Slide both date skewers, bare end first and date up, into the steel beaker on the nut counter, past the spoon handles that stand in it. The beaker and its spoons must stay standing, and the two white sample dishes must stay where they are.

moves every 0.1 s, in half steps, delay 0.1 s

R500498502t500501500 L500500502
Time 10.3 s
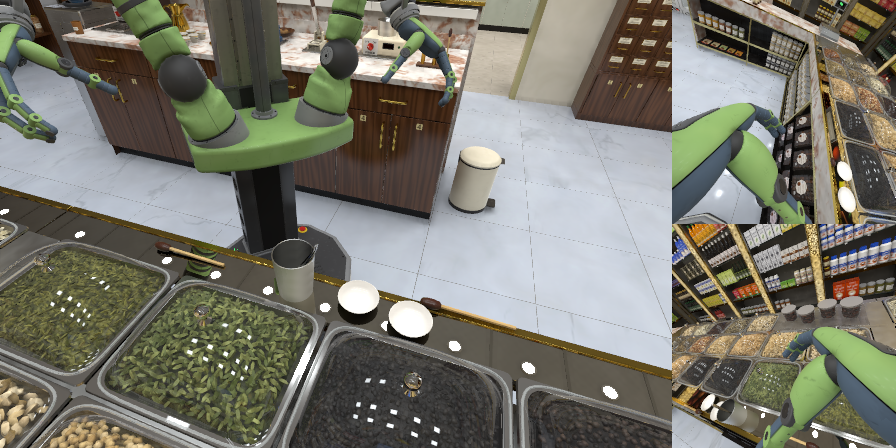C540 R400560391574565487475510404118t515472641i523610644m506610644e356496514 L542570448477568430405470503118t515527641i523390644m506390644e522491576

R502508502498500500500t500506502i500494500m500494500
R503520503496498499500t500511502i500488500m500488500
R509546506494496499500t500511504i500488500m500488500
R512570509490496500500t500512501i500488500m500488500 L502498500
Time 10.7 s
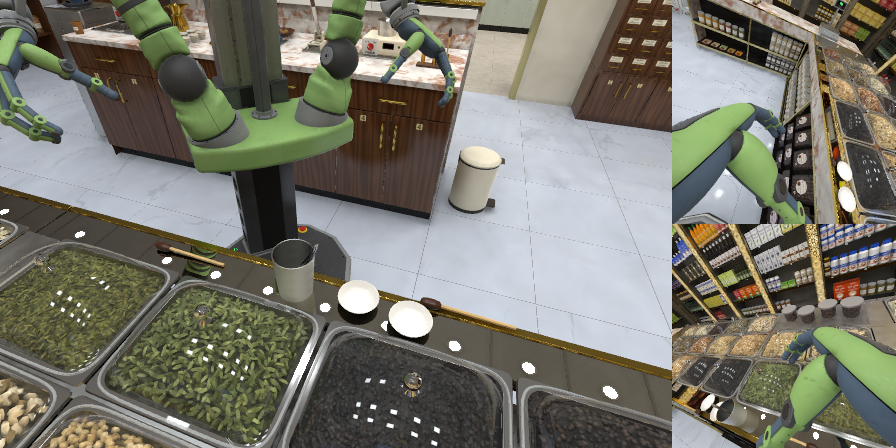C540 R400561391575565487475509403111t515478643i523604644m506604644e355496514 L542570448477568430405470503118t515527641i523390644m506390644e522491576

R512580509488496499500t500510500i500488500m500488500
R512576509488496499500t500505498i500488500m500488500e431538478
R510566508488496499500t500504499i500488500m500488500e423546477
R510562508490496500500t500506501i500488500m500488500e415558479
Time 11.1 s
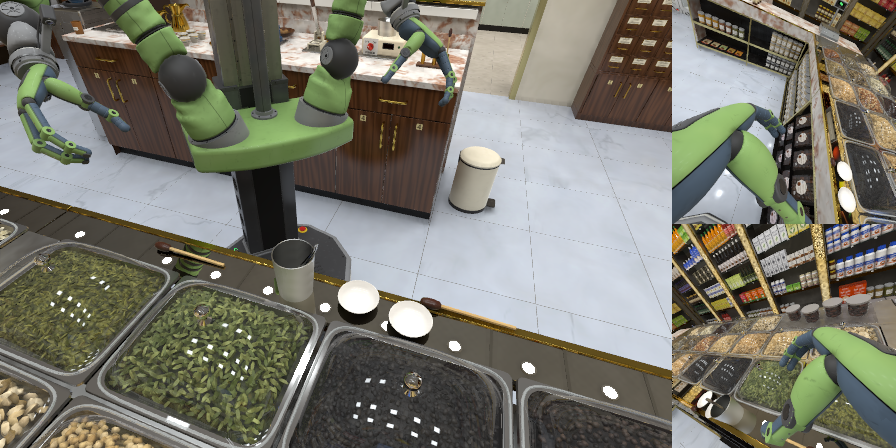C540 R402575392576564485479502402081t515491644i523586644m506587644e345501511 L542570448477568430405470503118t515527641i523390644m506390644e522491576

R508562508490496500500t500508499i500488500m500488500e399578475
R510566508490496498500t500508499i500488500m500488500 L500500502
R510570508490496498500t500506500i500488500m500488500
R512574509490496500500t500510501i500488500m500488500
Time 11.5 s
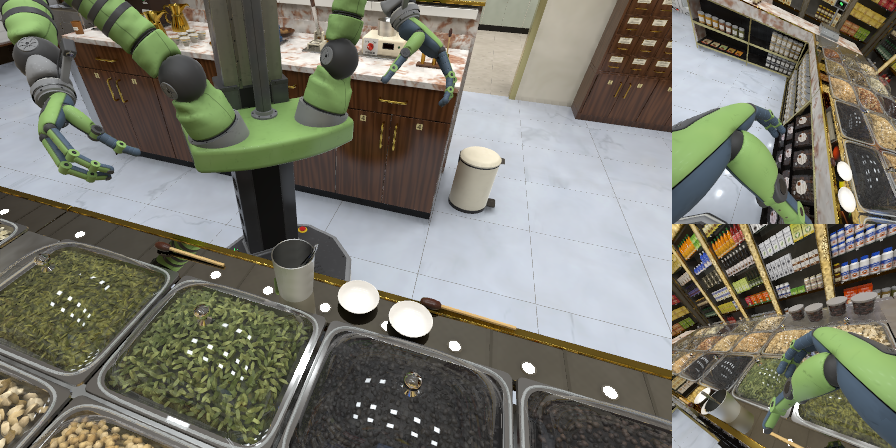C540 R404586393577562482481496402059t515497644i523571644m506571644e328514507 L542570448477568430405470503118t515527641i523390644m506390644e522491576

R514586509488496499500t500512502i500495500m500495500
R518602510484494498500t500512501i500495500m500495500
R520614513484492498500t500512501
R518616512484492498500t500512500i500498500
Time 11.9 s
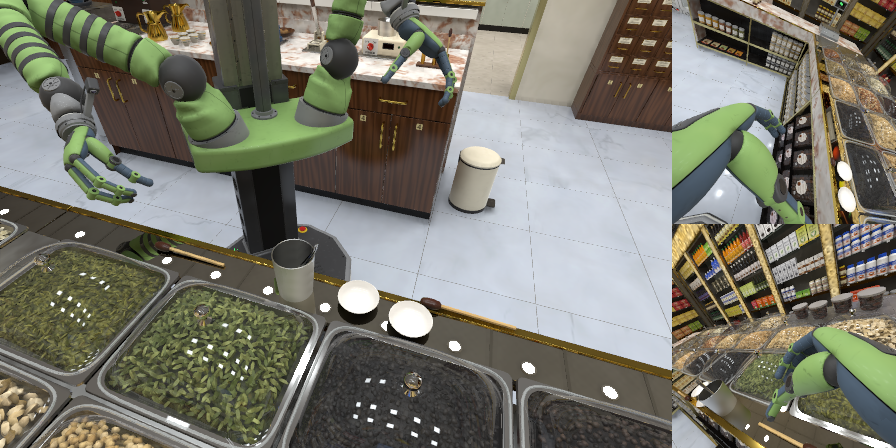C540 R406602395578559480484488402036t515511646i523562644m506562644e308540500 L542570448477568430405470503118t515527641i523390644m506390644e522491576

R518612512485494501500t500507501i499495498m500497499
R516606510486496499500t500501500i500500499m500499500
R514598509488496499500t500502500i500501500
R512592509490496500500m500501500
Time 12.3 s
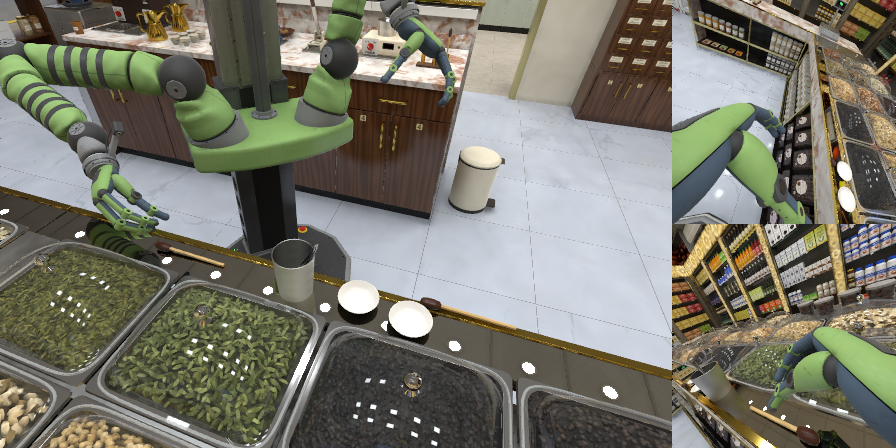C540 R409622396579557478487480403025t515519647i523559643m506560644e298574495 L542570448477568430405470503118t515527641i523390644m506390644e522491576

R507574506
R505554503496498501500
R502530502
hold
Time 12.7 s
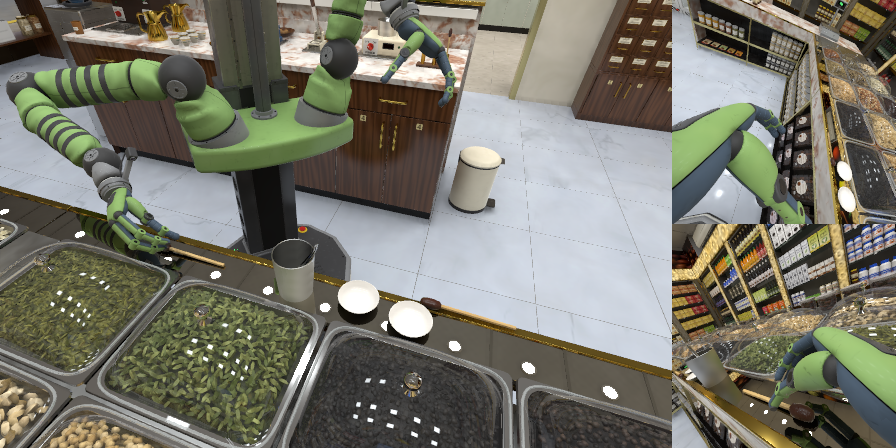C540 R411635397580556477489476404024t515522647i523560643m506560643e298594496 L542570448477568430405470503118t515527641i523390644m506390644e522491576

hold
hold
hold
hold
hold
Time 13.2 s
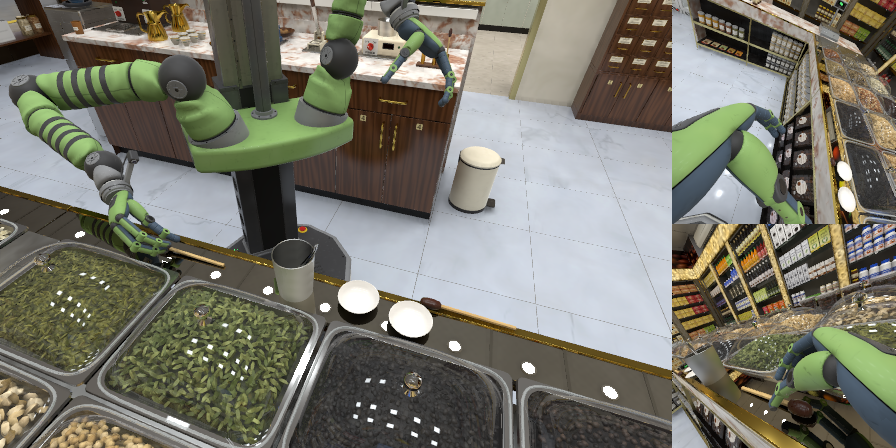C540 R411636397580556477489476404024t515522647i523560643m506560643e298596496 L542570448477568430405470503118t515527641i523390644m506390644e522491576

R502496500
hold
hold
R502498502
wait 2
R502500500
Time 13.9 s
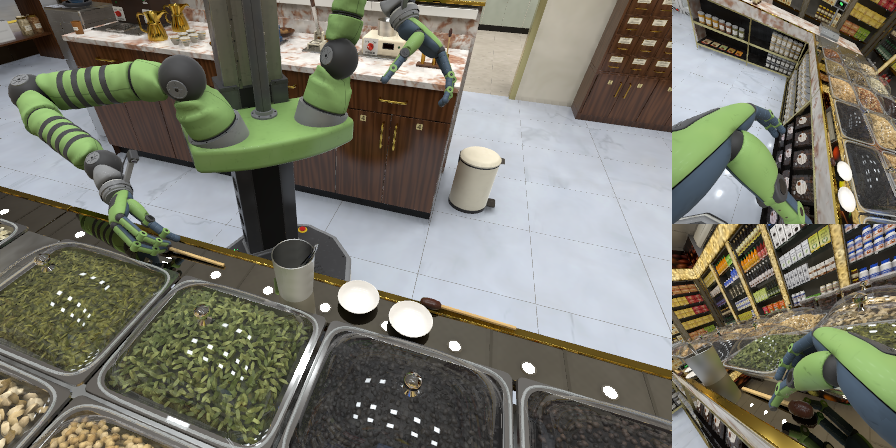C540 R411636397580556477489476404024t515522647i523560643m506560643e298596496 L542570448477568430405470503118t515527641i523390644m506390644e522491576

R504502499
R507504497
R509504498
R511504498
R511504498
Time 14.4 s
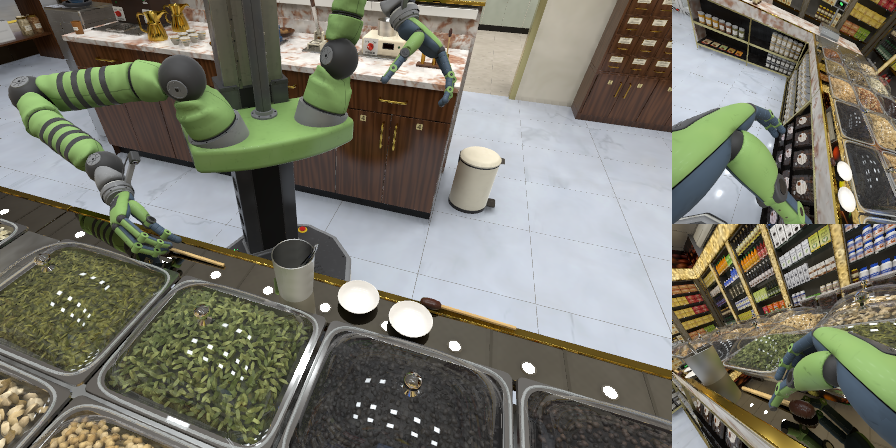C540 R411636397580556477489476404024t515522647i523560643m506560643e298597495 L542570448477568430405470503118t515527641i523390644m506390644e522491576

R509506498
R506508499
R502508500
R502510500
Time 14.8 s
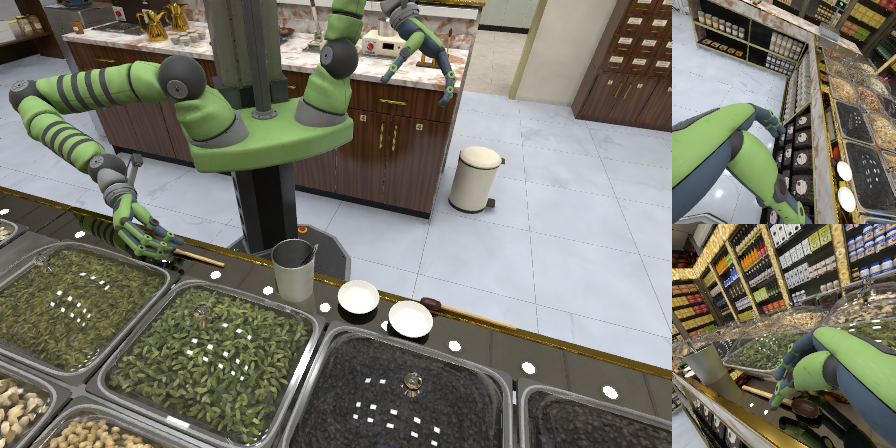C540 R413638396580556477489476404024t515522647i523560643m506560643e298599493 L542570448477568430405470503118t515527641i523390644m506390644e522491576

R500510500
R502510500
R500510502
R502510502
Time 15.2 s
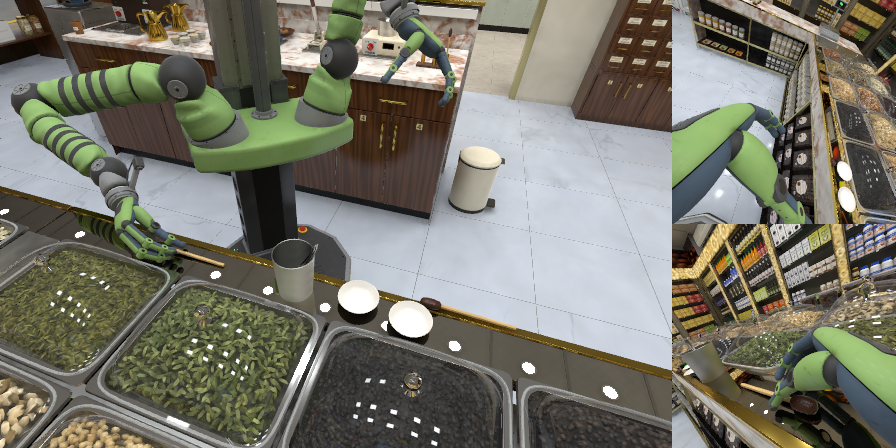C540 R413640396580556477489476404024t515522647i523560643m506560643e299601493 L542570448477568430405470503118t515527641i523390644m506390644e522491576

R500510502e500498498
R502498502t499499500e500500500
R502496500
Rt497498499
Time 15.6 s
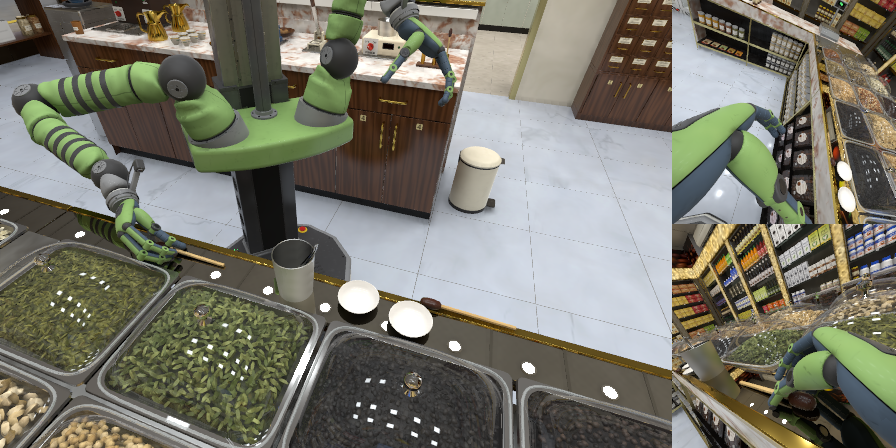C540 R413641396580556477489476404023t517523647i523560643m506560643e299601493 L542570448477568430405470503118t515527641i523390644m506390644e522490576

R500498500500500500500
Rt498499500
hold
Rt499501500i500499500m500499500
R502500502t499505499i500496500m500495500
R502502502e501494496
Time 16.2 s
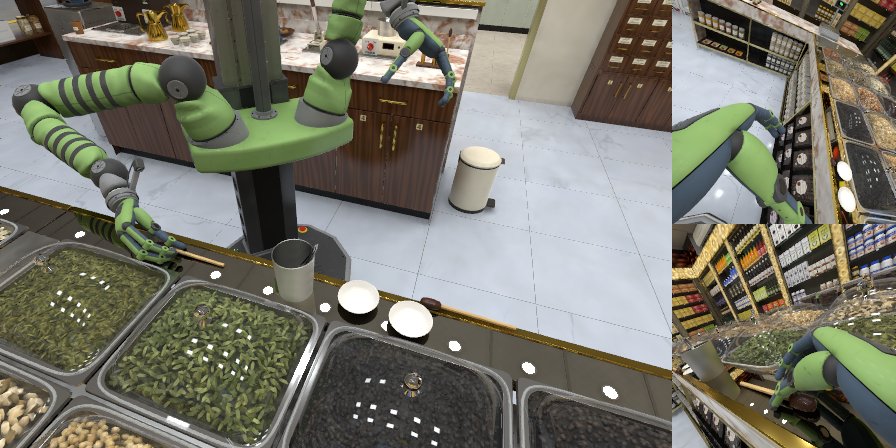C540 R413640396580556477489476404023t515522647i523560644m506560643e299601494 L542570448477568430405470503118t515527641i523390644m506390644e522491577

R502504500500500500500t500505500i500496500m500495500e499494496
R502504500t500505499i500496500m500495500e500488492
R502504500t500505499i500496500m500495500e499494496
R502504502t499505499i500496500m500495500e500502500
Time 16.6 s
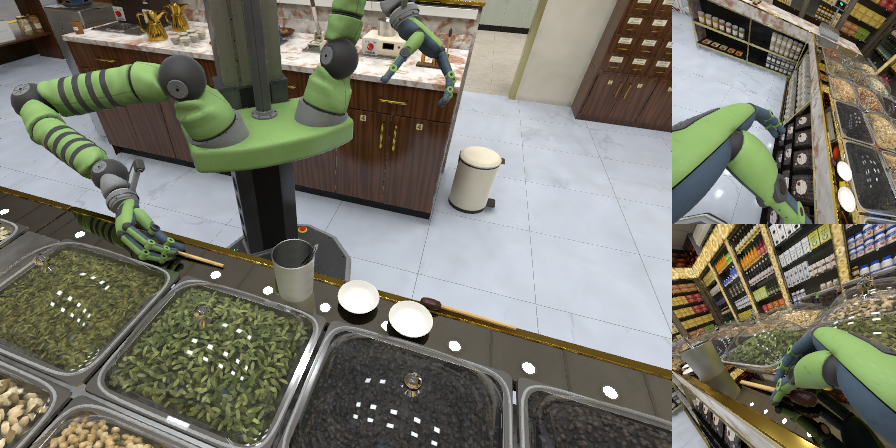C540 R413641396580556477489476404010t516529646i523555644m506554644e299600493 L542570448477568430405470503118t515527641i523390644m506390644e522491576

Rt499500500i500496500m500498500e500502500
R502504502i500495500m500500499
Ri500495500m500500499
Ri500495500
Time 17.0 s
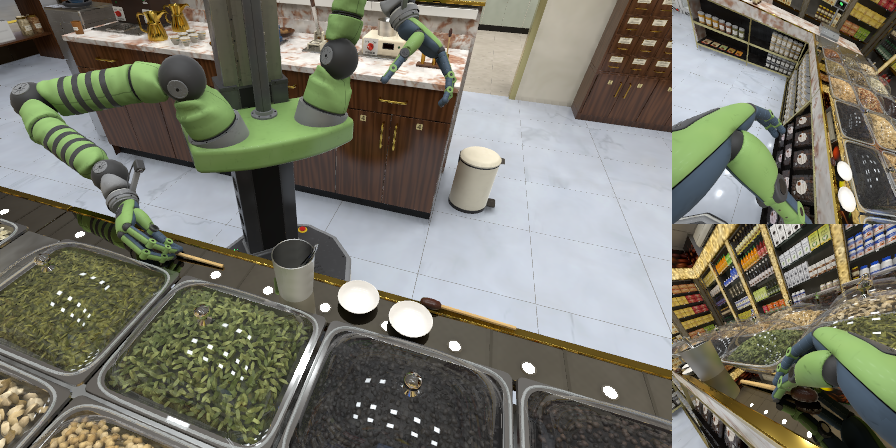C540 R413641396580556477489475404004t515533646i523550644m506553644e298600493 L542570448477568430405470503118t515527641i523390644m506390644e522491576

Rt500502500i500500499
R502502500t500506500i499499499m499498500
R502488500t500509500i499497498m499497499
R502470500
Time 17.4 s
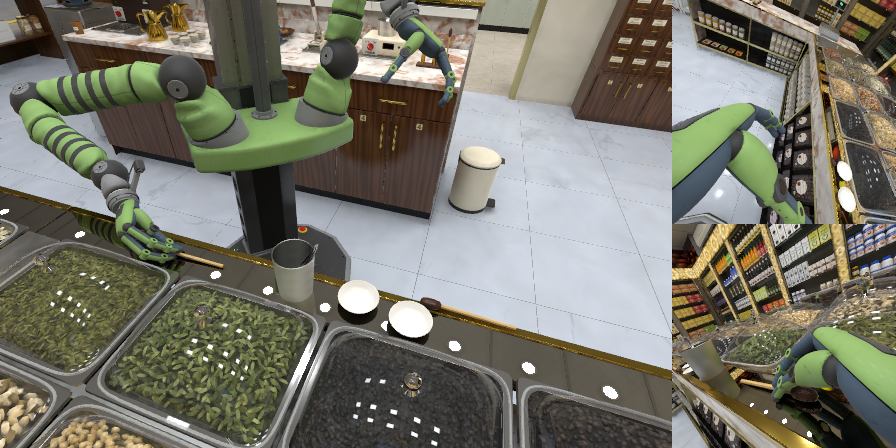C540 R413641396580555477489476404002t516533646i523547643m507554643e298600493 L542570448477568430405470503118t515527641i523390644m506390644e522491576

R507438497501498506500t500506500i499497499m500497499
R512410490500494516500t500502499i500499499m500498499
R525392481500490529500t500501499e519312433
R534390475500488537500e541296427
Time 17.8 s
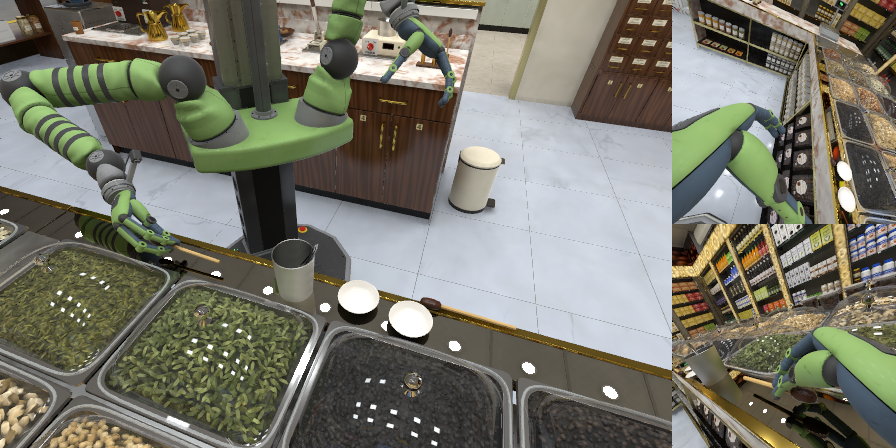C540 R413633395578558478491476403000t515536646i523547643m506554644e298587489 L542570448477568430405470502118t515527641i523390644m506390644e522491576

R543394473501488541500t500503500e562298432
R547398472501486543500i499499500e583296443
R549408474501486541500e600306457
R550416476500488539500e615318472
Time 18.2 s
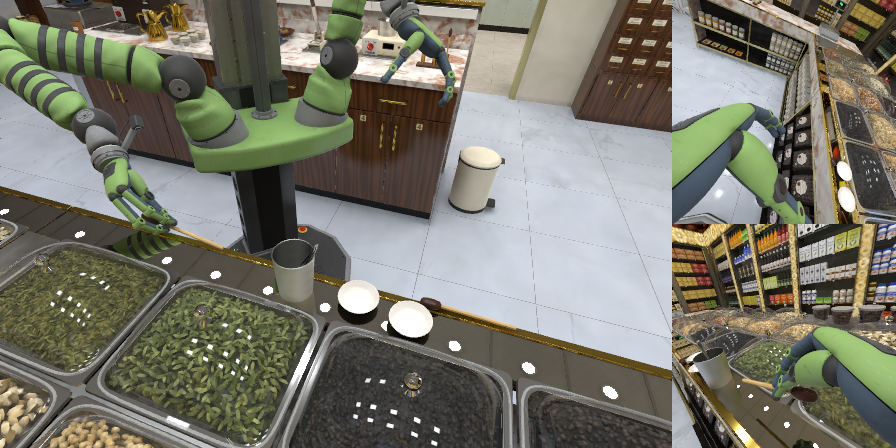C540 R419615391564575484504476403000t515535646i523547643m506554644e308551477 L542570447477568430405470502118t515527641i523390644m506390644e522491576

R548424480500490535500e625330489
R541436481500492529500e629352502
R536448486501492523500e630368513
R532458487500492520500
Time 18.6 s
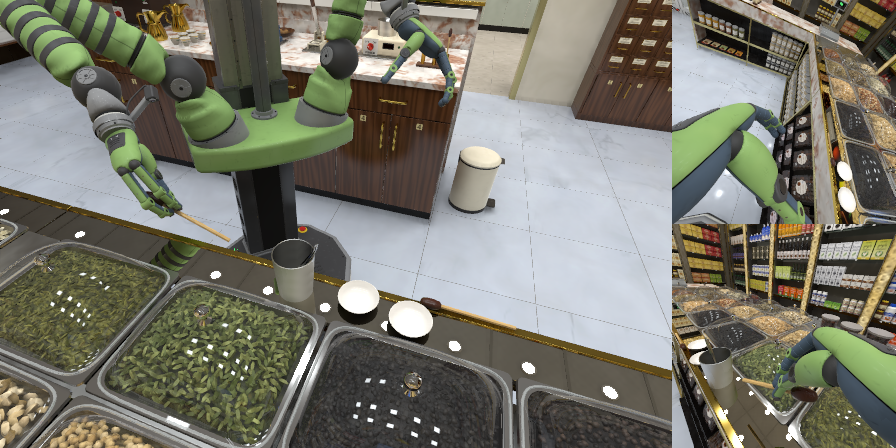C540 R426602387546588488516478404000t515535646i523548643m506554644e329520474 L542570447477568430405470502118t515527641i523390644m506390644e522491576

R531462489500492520500
R529480490500494516500
R526492495503496513500
R517490496502498509500
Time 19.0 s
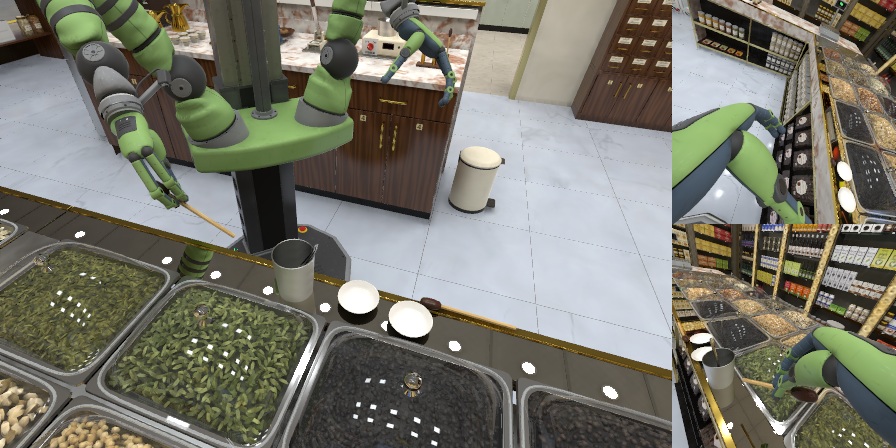C540 R431596384536593490523481405000t515535646i523548643m506554644e354500478 L542570448477568430405470502118t515527641i523390644m506390644e522491576

R510472494498498508500e597458532
R506464493494498507500e573472533
R507470495496498507500e552480522
R511482498500498508500e539490511
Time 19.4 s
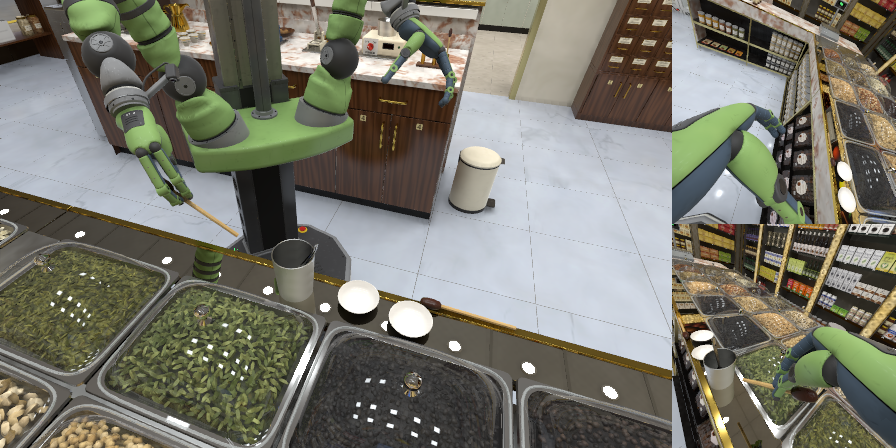C540 R433594383531595490526482405000t515535646i523548643m506554644e371493482 L542570447477568430405470502118t515527641i523390644m506390644e522490576

R511490496502498509500t499503500m500497500e540492505
R513490497502498511500e548490507
R515488497502498511500
R517484496500498510500
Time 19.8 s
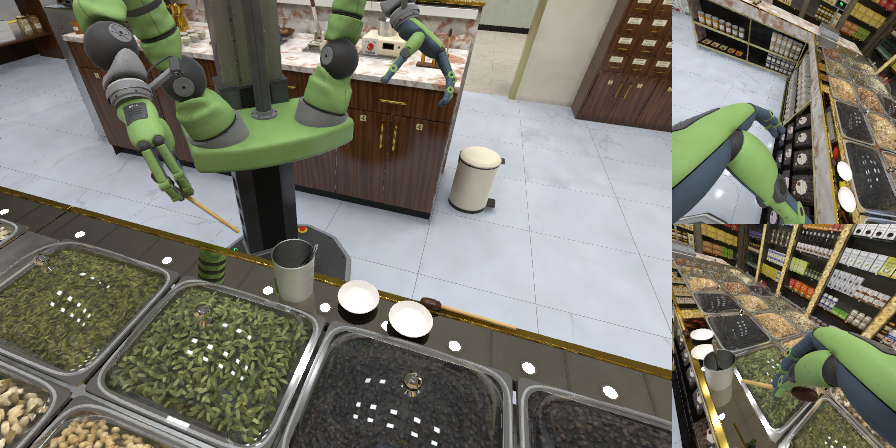C540 R435591382527596491528483405000t515535646i523547643m506553644e378491483 L542570448477568430405470502118t515527641i523390644m506390644e522491576

R535470489500494518500e597486516
R555456482499490531500e651488523
R577450476501486541500e691498524
R588454475500486545500
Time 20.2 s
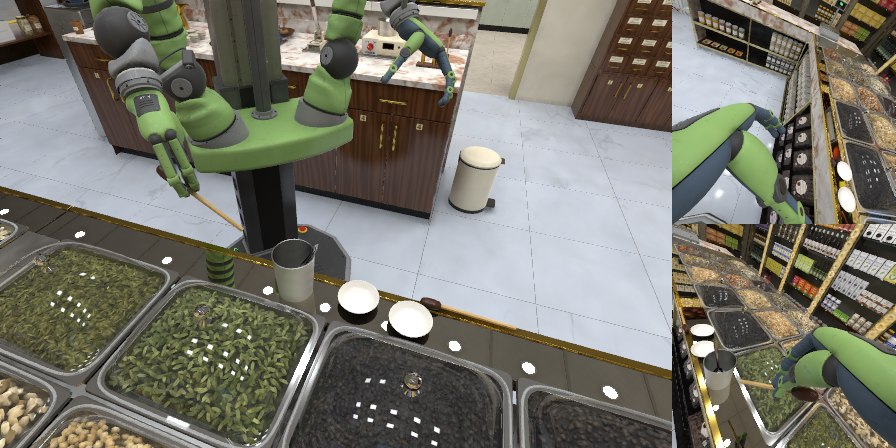C540 R440587380517598492532487406000t515535646i522547643m506553645e394488486 L542570447477568430405470502118t515527641i523390644m506390644e522491576

R592466473500486545500
R594476474500486545500m500497498
R594486474501486543500
R596492474501486543500
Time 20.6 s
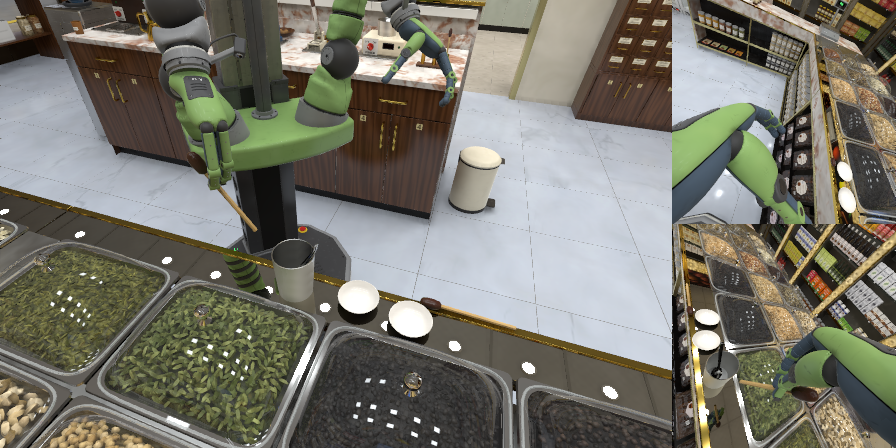C540 R452581376493599493542496409000t515535646i522547643m506553644e427493489 L543570448477568430405470502118t515527641i523390644m506390644e522491576

R591504479499486541500m500498499
R580514483500488539500
R558524488500490529500
R537528492500492520500
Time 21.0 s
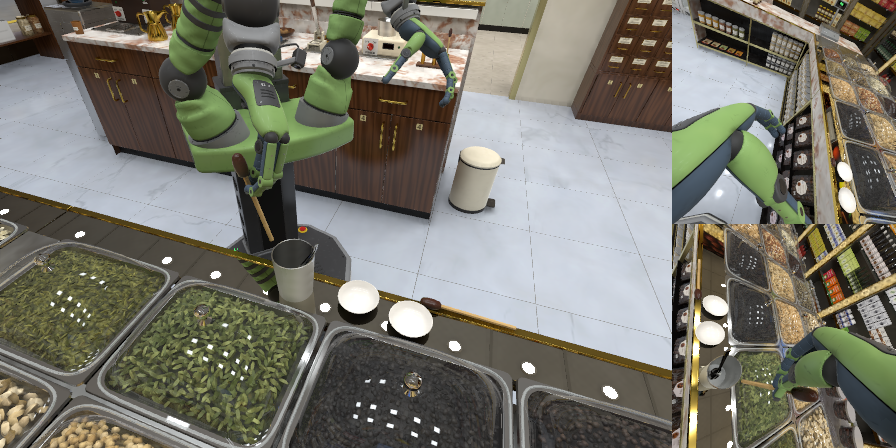C540 R468580371468594492549509413000t515535646i522547643m506553644e451505487 L543570448477568430405470502118t515527641i523390644m506390644e522491577

R517522498
hold
hold
hold
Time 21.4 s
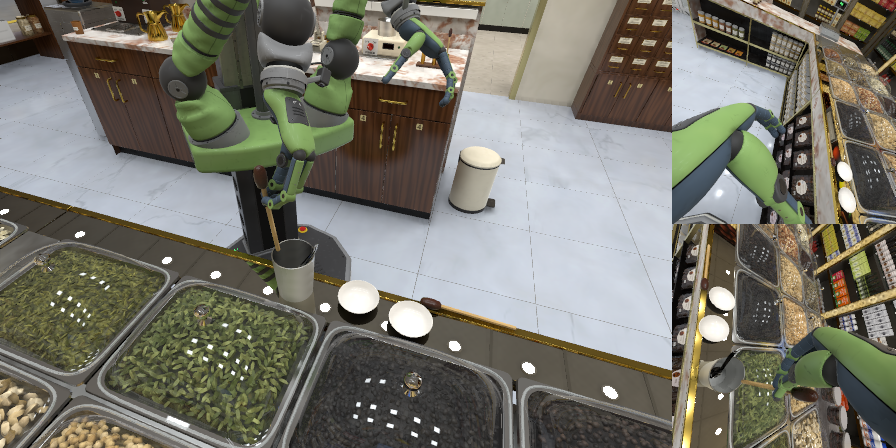C540 R474584370457590490551515415000t515535646i522547643m506553644e458510485 L543570448477568430405470502118t515527641i523390644m506390644e522491577

hold
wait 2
R494498501
hold
hold
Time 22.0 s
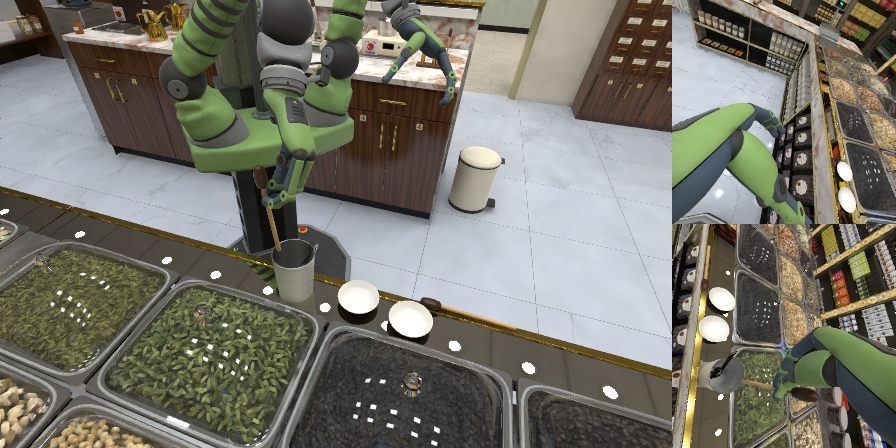C540 R474584370457590490551515415000t515535646i522547643m506553644e458510485 L543570448477568430405470503118t515527641i523390644m506390644e522491577

hold
hold
R502512502502500502500
R503526503503502505500e526522495
R505550503503502507500
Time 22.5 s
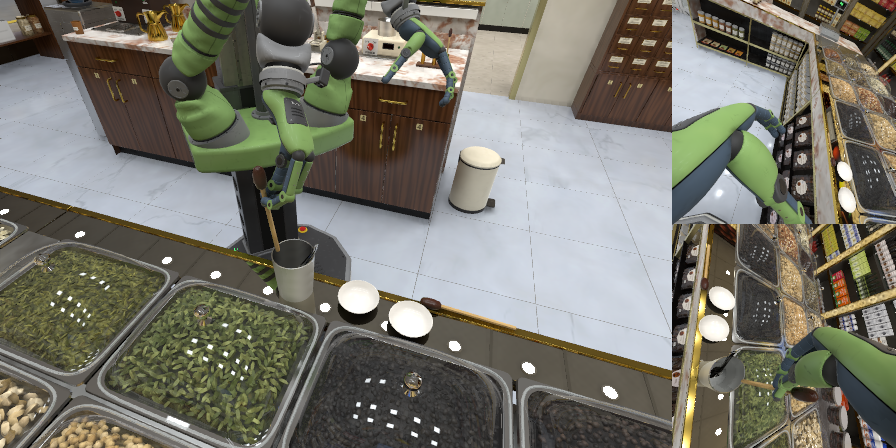C540 R474585370457590490551515415000t515535646i522547643m506553644e458510485 L542570448477568430405470503118t515527641i523390644m506390644e522491577

R504566501
R502578502
R500580502
R497574503
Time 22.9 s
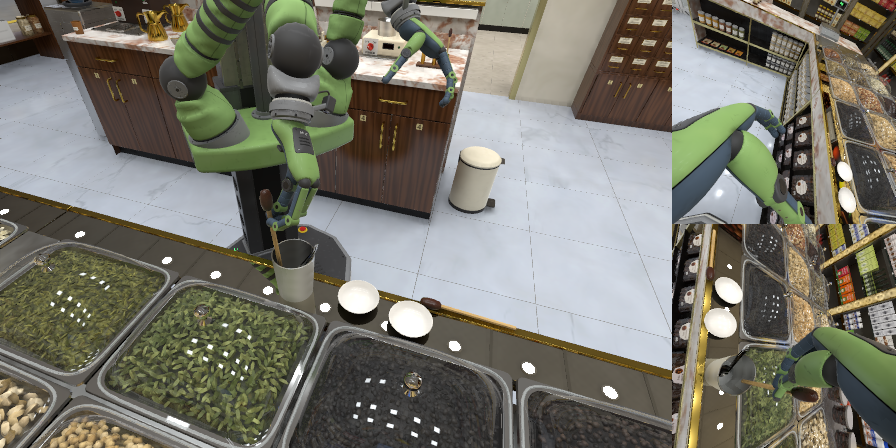C540 R475597370454588492550518415000t515535646i522547643m506553644e463515484 L543570448477568430405470503118t515527641i523390644m506390644e522491577

R498566502
R498552502
R500540502
R502530502
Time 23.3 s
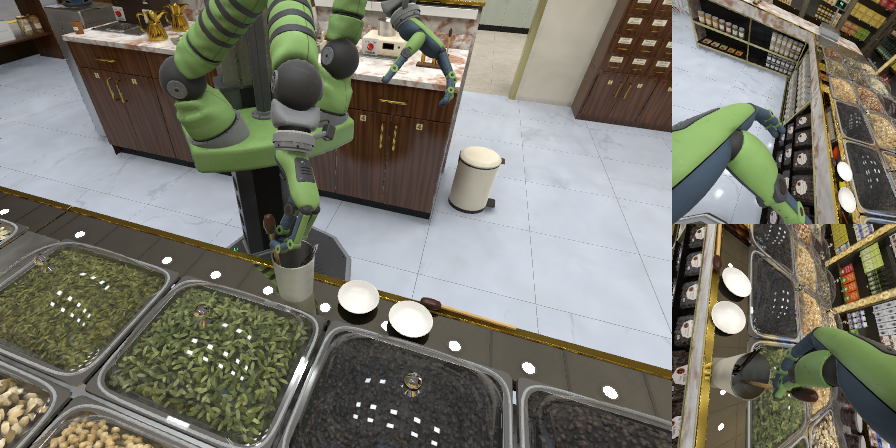C540 R475609370454588491550518415000t515535646i522547643m506553644e465518481 L543570448477568430405470503118t515527641i523390644m506390644e522491577

R499524504t500503500
R500516502t500501500m500499500
Rt500499500i500501500m500501500
Rt500499500i500502500m500502500
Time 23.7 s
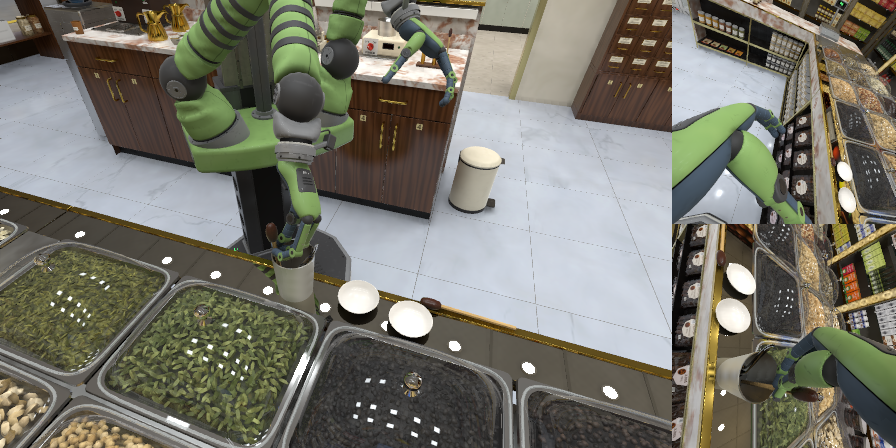C540 R475613371454588491550518415001t515535646i522547643m506553644e467519481 L543570448477568430405470503118t515527641i523390644m506390644e522491577

Rt500498500i500503500m500502500
Rt500497500i500503500m500502500
Rt500493501i500506501m500505500
Rt500489501i500510501m500508500
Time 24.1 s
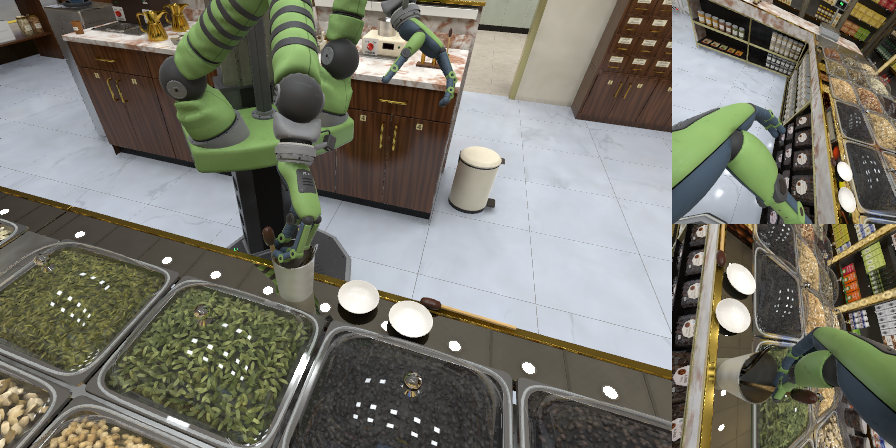C540 R475613371454588491550517415005t515533646i522550643m506555644e467519480 L543570448477568430405470503118t515527641i523390644m506390644e522491577

Rm500505499
Rm500501500
Ri501502500
hold
hold
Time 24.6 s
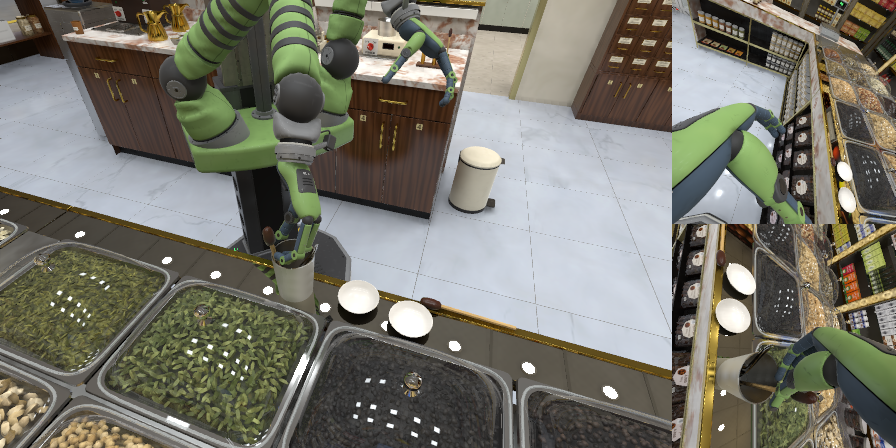C540 R475613370454588491550517415024t515522647i523560644m506561644e467519480 L543570448477568430405470503118t515527641i523390644m506390644e522491577

hold
R504486501
R514472501
R529450498500500498500
R544438497500502492500e502500509
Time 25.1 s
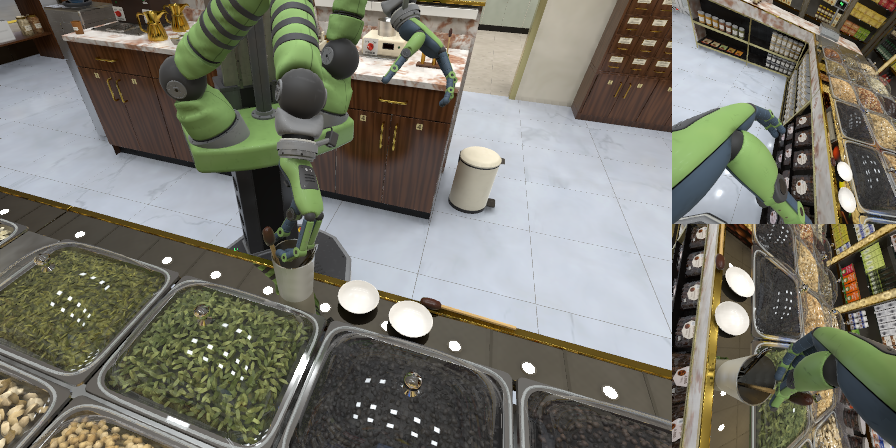C540 R477610370454589491550517415024t515522647i523561644m506561644e467519481 L543570448477568430405470503118t515527641i523390644m506390644e522491577

R558440497500506482500
R568452497499510469500
R570470497499512461500
R568484497497514456500
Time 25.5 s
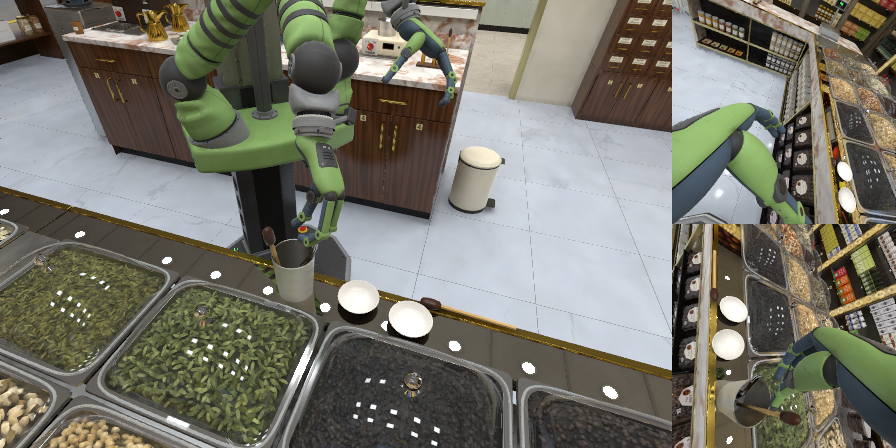C540 R488601370465593493548511413024t515522647i523561644m506561644e466519482 L543570448477568430405470503118t515527641i523390644m506390644e522491577

R566494496497514456500
R566498496500514455500
R565502494500514455500
R565506494500514455500
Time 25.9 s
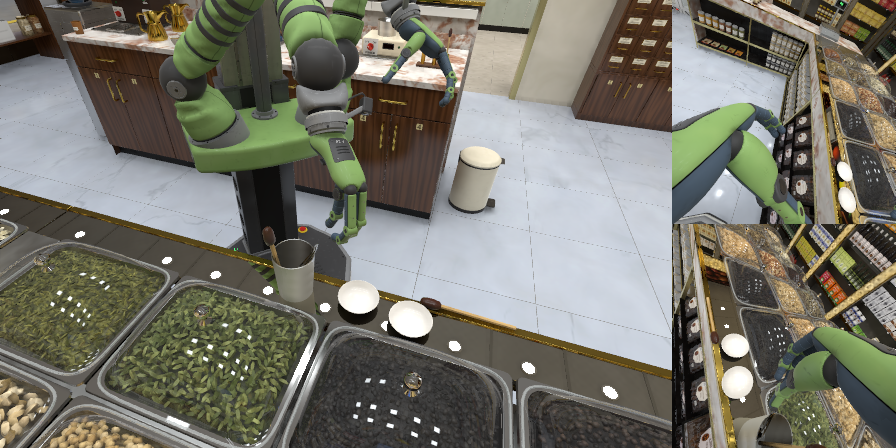C540 R502600369490599494542499409024t515522647i523561644m506561644e463516480 L543570448477568430405470503118t515527641i523390644m506390644e522491577

R565508494497514456500
R565512494497514456500
R565516492497514456500
R566522490498514454500
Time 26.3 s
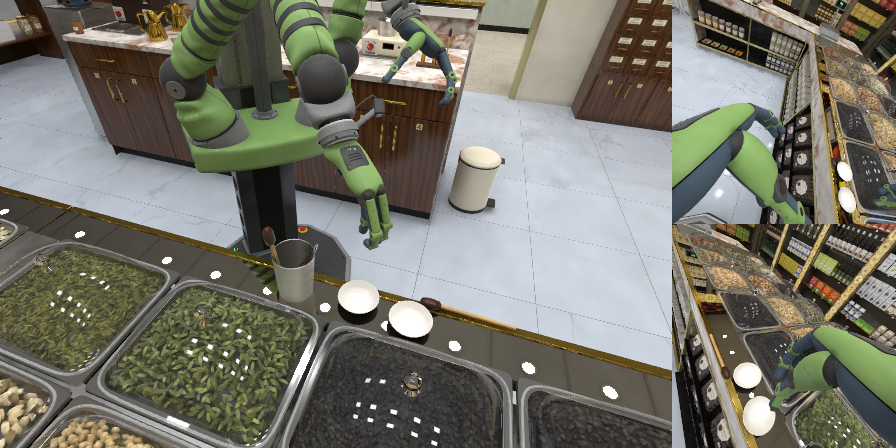C540 R516602368516598493532488406024t515522647i523561644m506561644e460515476 L543570448477568430405470503118t515527641i523390644m506390644e522491577

R564528490497512456500
R560532489499514457500
R558538486499514459500
R561542485499514457500e433532378
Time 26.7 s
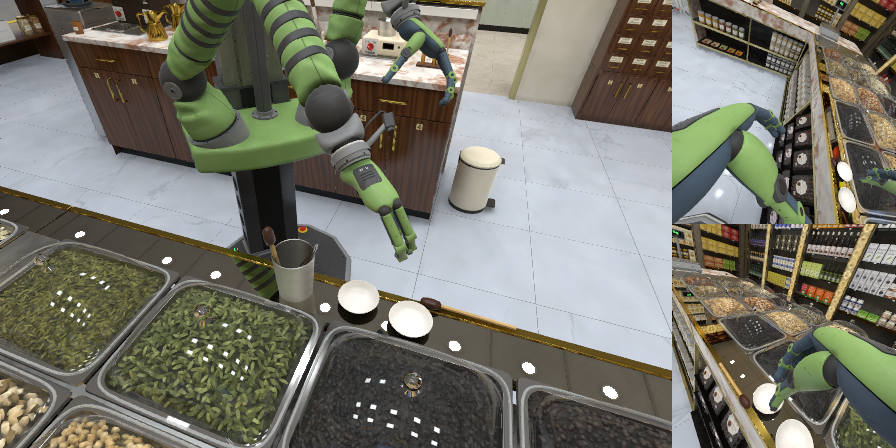C540 R528607365540591490520480404024t515522647i523561644m506561644e453514465 L543570448477568430405470503118t515527641i523390644m506390644e522491577

R563546483497512456500
R566550482498512454500
R566558482498512454500
R566564482498514454500
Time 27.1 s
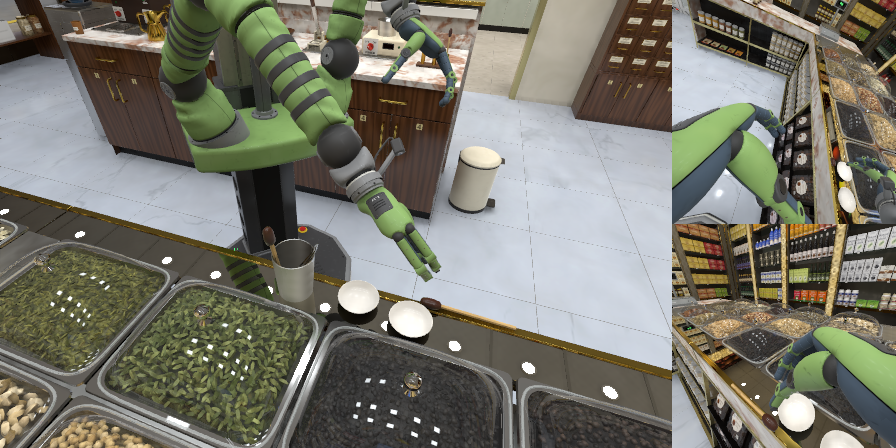C540 R541615362561578484506476403024t515522647i523561644m506561644e443522444 L543570448477568430405470503118t515527641i523390644m506390644e522490577

R561572485499512457500
R552574487499512461500
R535568489499508469500
R519556496498506481500
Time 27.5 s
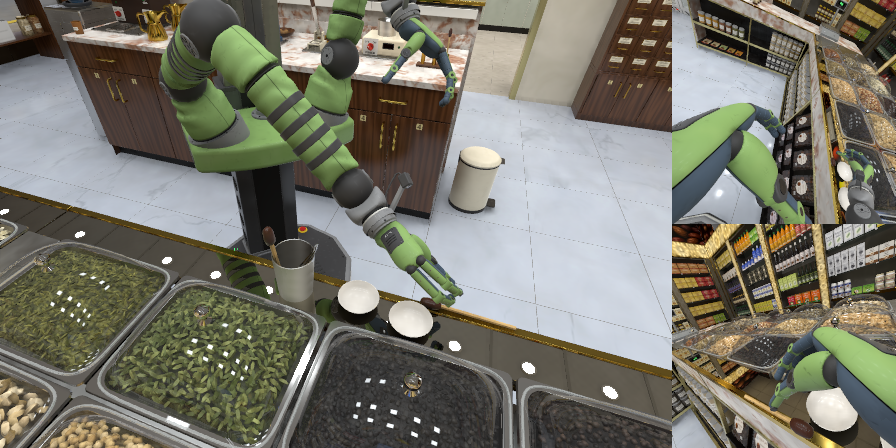C540 R552627358576561479492476403024t515522647i523561644m506561644e444540430 L543570448477568430405470503118t515527641i523390644m506390644e522491577

R506534499500502490500
R502516502
hold
hold
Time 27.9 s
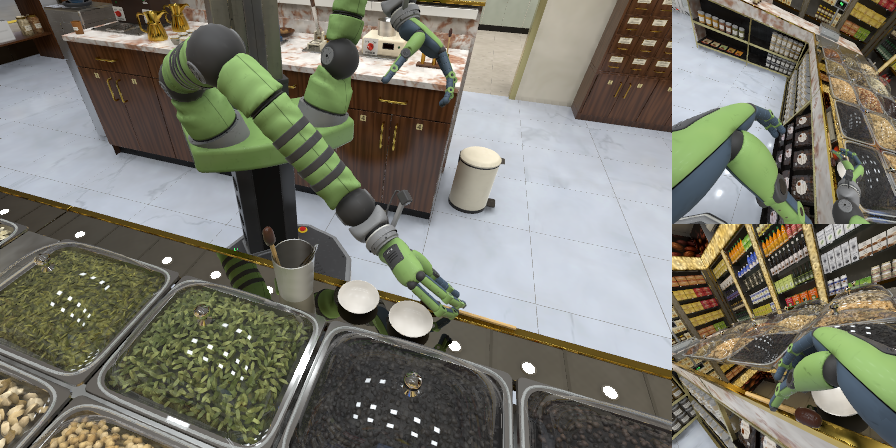C540 R554633358580556477489476403024t515522647i523561644m506561644e446549426 L542570448477568430405470503118t515527641i523390644m506390644e522491577

hold
R497506503
R496514507498500502500
R496524507
R498526508
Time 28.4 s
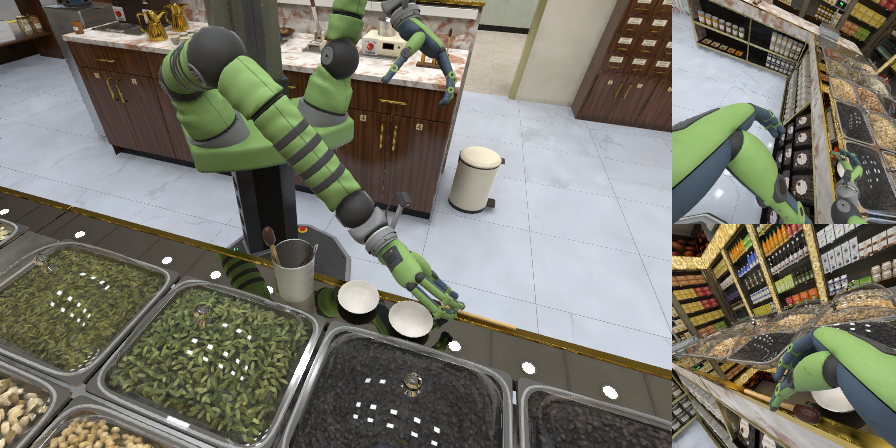C540 R554635358580556477489476404024t515522647i523561644m506561644e446550426 L543570448477568430405470502118t515527641i523390644m506390644e522491577

R499526504
R499522504t500501500i500496500m500496500
R498516502t500503500i500494500m500494500
R498508502i500494500
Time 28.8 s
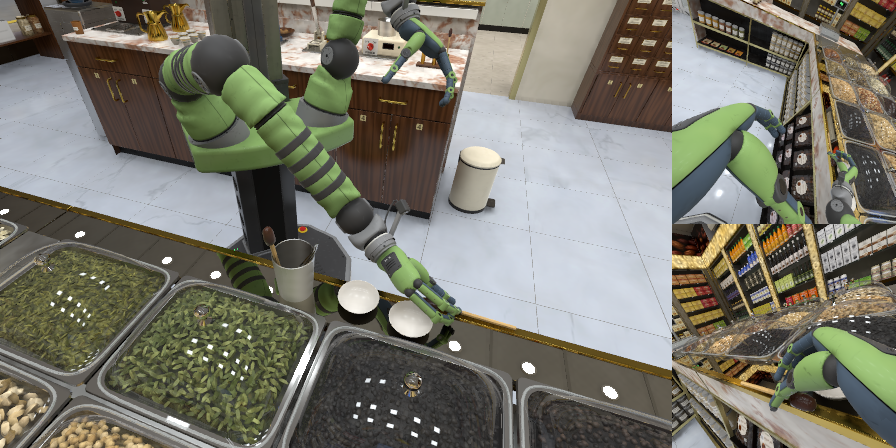C540 R554639359580556477489475404023t515522647i523560644m506560644e447553425 L543570448477568430405470503118t515527641i523390644m506390644e522491577

R498504502t500503499i500494499m500494499
R498502502t500503499i500494499m500494499
R498502502t500504500i500494500m500495500
Rt500505499i500495500m500496500
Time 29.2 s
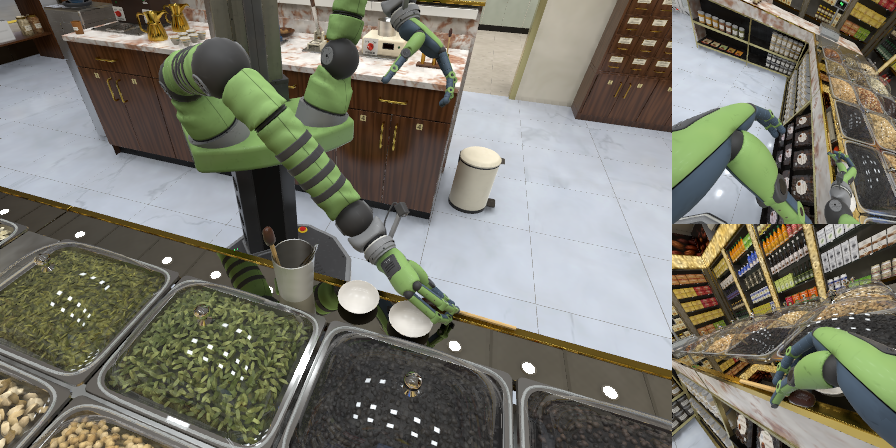C540 R554641359580556477489475404009t515526646i524551643m506551643e447554425 L543570448477568430405470503118t515527641i523390644m506390644e522491577

Rt500505499i500495500m500501500
R500500502t500505500
Rt499500500i499499500m500498499
Rt500503500i498498498m500495498
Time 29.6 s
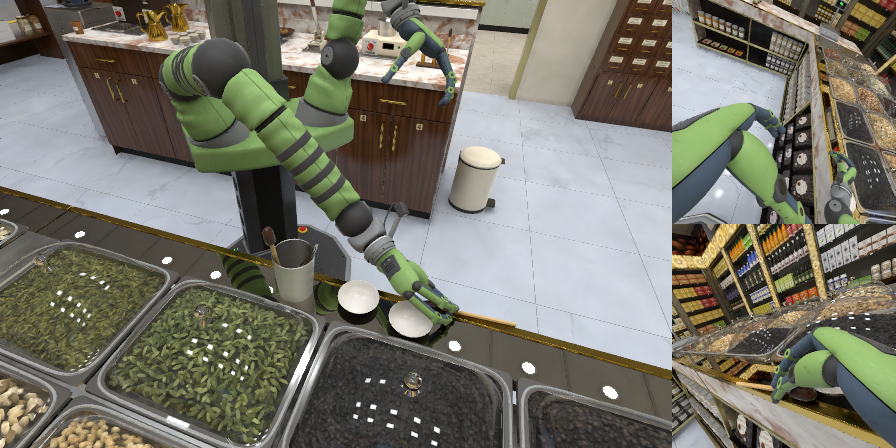C540 R554641359580556477489475404003t515531646i524546644m506551644e447554425 L542570448477568430405470503118t515527641i523390644m506390644e522491577

Rt500504500i499497498
R498498502t500506500i499496498
R497484503t500507500
R495464503500500502500m500495498
